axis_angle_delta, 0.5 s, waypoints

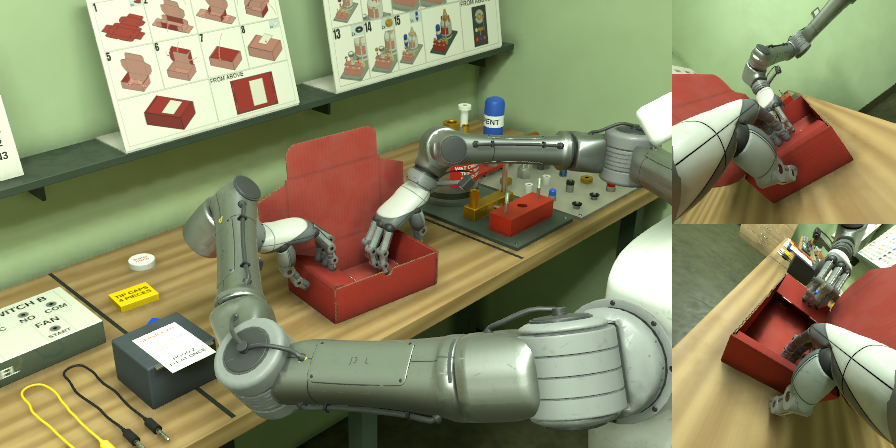R 688 -163 820, 0 -2 -100, 21 98 -2, 60, tips 12 13 134, 25 89 135, 7 89 135, -12 89 131. L 706 39 863, -6 -43 -90, 12 89 -43, 40, tips 14 -23 134, 25 -80 136, 7 -79 135, -11 -78 131. Base. Camera -262 893 1573, 66 -62 -43, -69 -72 -2

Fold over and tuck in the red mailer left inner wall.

right position: -0.2 -0.2 -1.2; rotation: -0.91 0.42 0.06 1.8; gripper: 6.1; index: 0.0 0.2 0.0; middle: 0.0 0.0 0.1; ring: 0.0 0.0 0.0
left position: 0.2 -0.4 -2.7; rotation: 0.99 -0.13 0.00 27.7; gripper: 3.1; thumb: 0.0 -0.9 -0.1; index: -0.1 0.5 -0.1; middle: 0.0 0.3 -0.1; ring: 0.0 0.5 0.0
base: 0.0 0.0 0.0
